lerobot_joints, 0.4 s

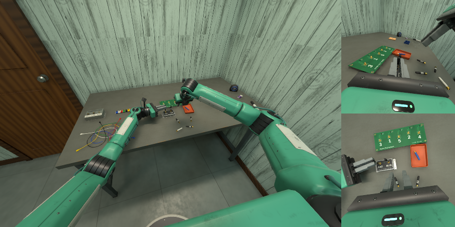R joints 69 38 -64 93 -128 81 45, 737 -216 131, 50 3 -86, 7 -100 0, 24. L joints 51 -2 -32 44 -74 50 -86, 799 -113 77, 29 -95 -8, -96 -29 -1, 8. Torso joints 592. Camera 139 -19 591, 74 -16 -66, -21 -98 0
{"right_j1.pos": 68.5, "right_j2.pos": 38.3, "right_j3.pos": -64.3, "right_j4.pos": 93.0, "right_j5.pos": -127.8, "right_j6.pos": 80.6, "right_j7.pos": 44.6, "right_grip.pos": 22, "left_j1.pos": 50.8, "left_j2.pos": -2.2, "left_j3.pos": -31.7, "left_j4.pos": 43.9, "left_j5.pos": -74.0, "left_j6.pos": 50.1, "left_j7.pos": -85.8, "left_grip.pos": 7, "t1.pos": 591.6}

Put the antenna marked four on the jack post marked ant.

{"right_j1.pos": 68.5, "right_j2.pos": 38.3, "right_j3.pos": -64.3, "right_j4.pos": 93.0, "right_j5.pos": -127.8, "right_j6.pos": 80.6, "right_j7.pos": 44.6, "right_grip.pos": 22, "left_j1.pos": 51.8, "left_j2.pos": -3.4, "left_j3.pos": -30.9, "left_j4.pos": 40.0, "left_j5.pos": -72.8, "left_j6.pos": 51.4, "left_j7.pos": -88.3, "left_grip.pos": 0, "t1.pos": 591.6}
